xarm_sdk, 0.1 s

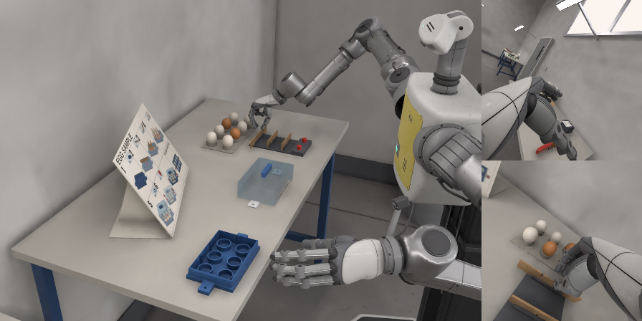R 562 -589 70, 8 -3 -100, 95 -30 8, 14, tips 16 36 134, 25 66 135, 6 66 135, -11 43 71. L 430 577 374, 89 -37 -26, -44 -86 -27, 104, tips 9 10 133, 25 -112 135, 7 -113 135, -11 -113 131. Base. Camera 460 1280 936, 8 -87 -48, -100 -10 1
right.set_servo_cartesian([561.6, -589.3, 69.8, 175.2, 0.2, 72.3])
right.set_gripper_position(114)
right.move_thumb(16.1, 35.6, 134.4)
right.move_index(25.5, 65.6, 135.2)
right.move_middle(6.4, 65.8, 135.4)
right.move_ring(-11.1, 43.5, 71.2)
left.set_servo_cartesian([430.3, 577.0, 373.7, -134.4, -67.8, -70.3])
left.set_gripper_position(850)
left.move_thumb(8.8, 9.9, 133.1)
left.move_index(24.9, -112.5, 134.8)
left.move_middle(6.5, -112.6, 135.3)
left.move_ring(-11.4, -113.2, 131.3)
base.move(0.0, 0.0, 0.0)

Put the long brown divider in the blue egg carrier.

right.set_servo_cartesian([561.3, -589.3, 67.0, 175.1, 0.1, 72.3])
right.set_gripper_position(115)
right.move_thumb(15.9, 35.2, 134.4)
right.move_index(25.5, 65.7, 135.2)
right.move_middle(6.9, 65.5, 135.3)
left.set_servo_cartesian([429.7, 577.3, 373.8, -134.4, -67.8, -70.3])
left.move_middle(6.5, -112.5, 135.3)
base.move(-0.1, 0.1, 0.0)
